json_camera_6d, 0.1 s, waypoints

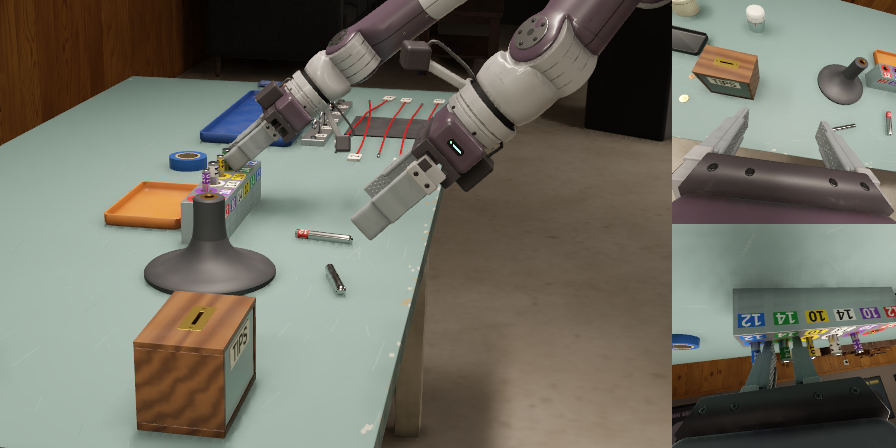R -145 -97 1567, -76 64 12, 11 31 -94, 25. L 40 -18 1072, -72 62 31, 15 -31 94, 94. Camera 1296, 2 -95 -31
{"right": {"position": [-0.145, -0.097, 1.567], "rotation": [0.636, 0.706, 0.311, 0.114, 0.313, -0.943], "gripper": 0.025}, "left": {"position": [0.040, -0.018, 1.072], "rotation": [-0.679, -0.722, -0.129, 0.147, -0.307, 0.940], "gripper": 0.094}}

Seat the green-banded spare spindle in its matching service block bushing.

{"right": {"position": [-0.144, -0.097, 1.567], "rotation": [0.632, 0.711, 0.308, 0.114, 0.308, -0.945], "gripper": 0.025}, "left": {"position": [0.039, -0.018, 1.073], "rotation": [-0.678, -0.725, -0.124, 0.154, -0.305, 0.940], "gripper": 0.094}}
